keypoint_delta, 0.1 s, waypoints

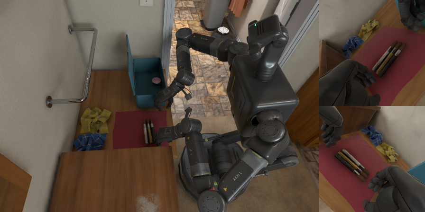R 57 926 685, 0 100 0, -96 0 -28, 26, tips 15 26 125, 21 67 125, 4 68 126, -13 68 121, -28 70 109. L 60 947 498, 0 100 0, 98 0 -20, 26, tips 15 -26 124, 21 -67 126, 4 -67 125, -12 -68 122, -27 -70 109. Base. Camera 1021, 3 80 60, 100 -3 0

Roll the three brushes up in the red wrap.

R491540500494500498502500502t500500499i500501500m501500500l500500500 L501530500502500499494500501t500500500i500500500m500500500r500500500l499500500 B500500500
